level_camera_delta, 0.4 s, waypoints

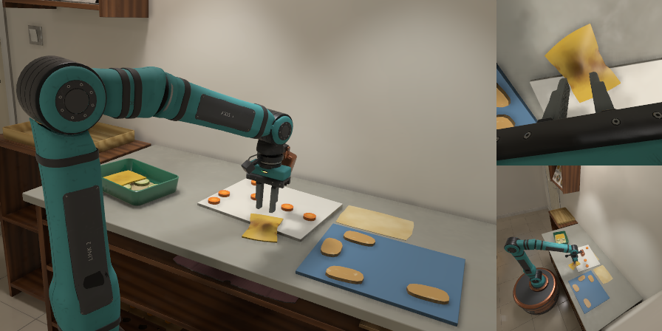R 83 518 1143, 0 100 0, -86 0 51, 30. Camera 600, 2 33 94, 100 -7 0

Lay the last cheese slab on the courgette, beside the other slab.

R498511496500495500540
